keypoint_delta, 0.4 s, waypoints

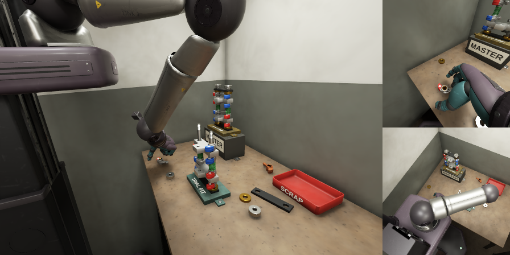R -158 320 664, -42 84 35, 64 0 77, 50, tips 15 3 125, 15 91 125, 6 44 74, -10 40 66, -21 39 59. Base. Camera 372, -2 30 95, 100 6 0

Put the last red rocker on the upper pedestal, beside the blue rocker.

R502507502503499506498499496t500506500i500493500m500500500r500500500l500500500
